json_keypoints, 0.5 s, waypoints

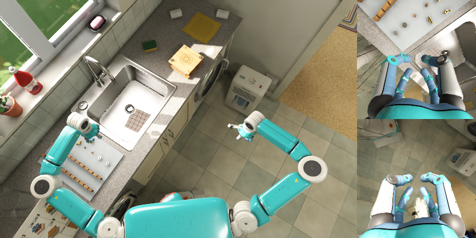R 419 -380 230, 0 0 -100, 50 -86 0, 26, tips 0 -20 123, 20 0 123, 0 20 123, -20 0 123. L 499 387 250, 1 0 -100, 51 86 1, 31, tips 0 22 123, 22 0 123, 0 -22 123, -22 0 123. Base. Camera 88 -37 1438, 36 -1 -93, -10 -99 -3
{"right": {"points": [418.7, -380.5, 350.2, 407.5, -360.1, 230.2, 430.9, -400.1, 230.2], "thumb": [0.0, -20.1, 123.0], "index": [19.8, 0.0, 122.9], "middle": [0.0, 19.7, 122.8], "ring": [-19.6, 0.0, 122.8]}, "left": {"points": [497.6, 386.4, 370.0, 512.2, 408.3, 250.2, 486.5, 364.8, 249.8], "thumb": [0.0, 22.1, 123.2], "index": [21.8, 0.0, 122.9], "middle": [0.0, -21.9, 123.1], "ring": [-21.8, 0.0, 122.8]}, "base": [0.0, 0.0, 0.000]}

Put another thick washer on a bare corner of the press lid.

{"right": {"points": [418.5, -380.3, 350.3, 407.4, -359.8, 230.3, 430.8, -400.0, 230.3], "thumb": [0.0, -20.0, 122.6], "index": [20.0, 0.0, 123.0], "middle": [0.0, 20.0, 122.9], "ring": [-19.8, 0.0, 122.9]}, "left": {"points": [428.3, 435.7, 186.6, 442.4, 457.4, 66.8, 417.5, 414.6, 66.3], "thumb": [0.0, 21.3, 122.6], "index": [22.1, 0.0, 123.0], "middle": [0.0, -21.8, 123.1], "ring": [-22.1, 0.0, 122.9]}, "base": [0.6, 0.0, 0.000]}
